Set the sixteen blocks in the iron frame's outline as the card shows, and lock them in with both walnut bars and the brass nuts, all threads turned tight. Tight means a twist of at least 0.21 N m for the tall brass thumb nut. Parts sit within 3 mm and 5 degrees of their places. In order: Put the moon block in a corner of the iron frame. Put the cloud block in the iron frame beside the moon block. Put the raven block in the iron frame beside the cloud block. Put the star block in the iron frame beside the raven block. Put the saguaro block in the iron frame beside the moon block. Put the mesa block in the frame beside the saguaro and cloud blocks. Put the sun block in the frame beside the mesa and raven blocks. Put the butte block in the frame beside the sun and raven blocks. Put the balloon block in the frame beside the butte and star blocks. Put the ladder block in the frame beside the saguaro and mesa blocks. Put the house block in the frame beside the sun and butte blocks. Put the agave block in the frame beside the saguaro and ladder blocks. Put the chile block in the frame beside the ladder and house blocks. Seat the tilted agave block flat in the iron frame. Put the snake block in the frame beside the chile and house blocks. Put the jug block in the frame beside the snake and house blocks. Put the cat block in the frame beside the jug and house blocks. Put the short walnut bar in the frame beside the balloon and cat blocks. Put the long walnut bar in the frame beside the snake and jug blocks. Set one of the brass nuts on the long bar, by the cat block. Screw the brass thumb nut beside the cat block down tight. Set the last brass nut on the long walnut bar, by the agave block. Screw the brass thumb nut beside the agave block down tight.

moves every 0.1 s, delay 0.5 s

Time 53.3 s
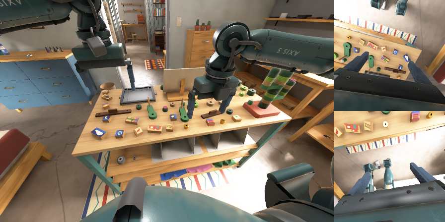C541 R535566319501600500597499524110e607521302 L458547327500600500403500476110e405505276 E487541

hold
E509501
E533502
E567504
E601505
E625507
E635507
E630507
E610506
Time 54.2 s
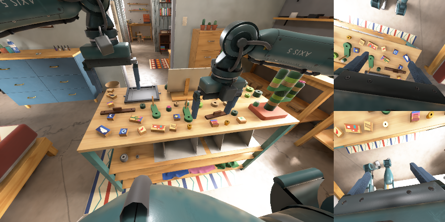C541 R541566316501600500599499517110e612521294 L465547330500600500402500483110e409505282 E491541

E577504
hold
hold
hold
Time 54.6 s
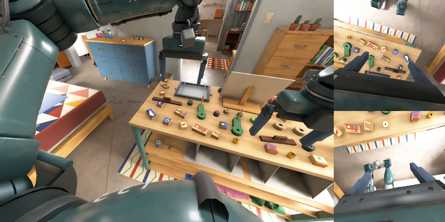C543 R580565285500600500594499466110e631521232 L520546335500600501406500533110e448504321 E520543

hold
hold
hold
hold
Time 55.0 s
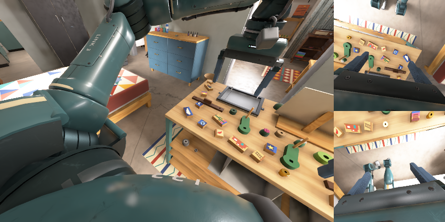C544 R594565257500600500578499438110e625520190 L554546324500600501421500562110e481504334 E539544

R500498500 L500498500
R500491500e500491500 L500491500e500491500
R500482500e500482500 L500482500e500482500
R500476500e500477500 L500476500e500477500
R500476500e500478500 L500476500e500478500
R500479500e500479500 L500479500e500479500
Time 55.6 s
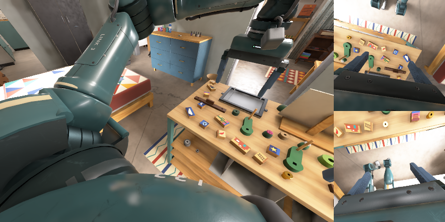C544 R595565256500600500578499437110e625520189 L555546323500600501422500563110e482504334 E539544

R500487500e500484500 L500487500e500484501
hold
hold
hold
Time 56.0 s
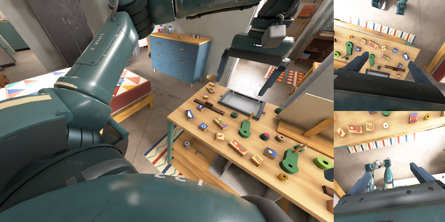C544 R595564256500600500578499437110e625521189 L555545323500600501422500563110e482505334 E539544

hold
hold
B500501498
B502503492
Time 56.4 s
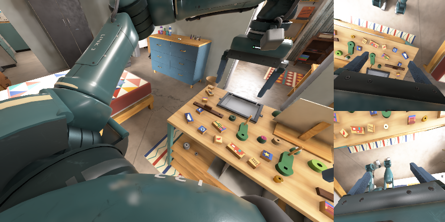C544 R595565256500600500578499437110e625520189 L555546323500600501422500563110e482504334 E539544

B504508481
B507513469
B509518458
B512521449
B514524440
